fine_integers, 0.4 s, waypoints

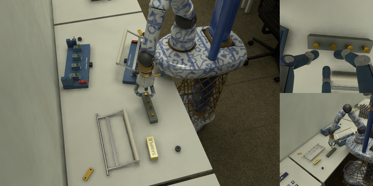R 340 243 95, 0 -1 -100, 43 90 -1, 36, tips 0 -26 146, 22 13 147, -22 13 146. Base. Camera 575 1054 1158, -15 -60 -78, -97 25 0
34020,24336,9458,6898,30644,-93,3551,0,-2584,14635,2228,1308,14662,-2211,1289,14643,0,0,0

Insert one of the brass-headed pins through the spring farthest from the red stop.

32537,25732,8036,6747,30675,39,3587,0,-2593,14634,2170,1261,14597,-2225,1285,14639,6,13,4
